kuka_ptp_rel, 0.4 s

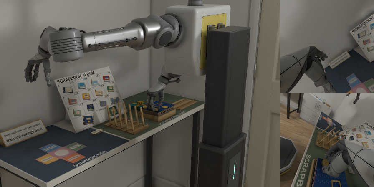R joints 24 68 -70 123 50 -31 -7, 414 -232 72, -1 -1 -100, 33 94 -1, 19, tips 16 33 134, 26 69 136, 7 66 135, -11 44 67. L joints 26 87 -36 126 51 -58 57, 574 419 339, 0 0 -100, -100 0 0, 104, tips 9 10 133, 25 -112 135, 6 -113 135, -11 -113 131. Torso joints 889. Base. Camera -759 1418 766, 59 -76 -29, -79 -62 0

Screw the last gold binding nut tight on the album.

R: PTP_REL {A1 -24.58, A2 -19.72, A3 22.45, A4 2.24, A5 -38.16, A6 -23.38, A7 38.90}
R: GRIP(3.1)
R: SET_thumb({thumb_x 0.3, thumb_y -1.0, thumb_z 0.0})
R: SET_index({index_x 0.2, index_y -0.6, index_z -0.8})
R: SET_middle({middle_x 0.2, middle_y -1.2, middle_z -0.8})
R: SET_ring({ring_x 0.0, ring_y 0.4, ring_z -2.6})
L: PTP_REL {A1 0.21, A2 -0.31, A3 -0.17, A4 -0.32, A5 0.02, A6 -0.11, A7 -0.21}
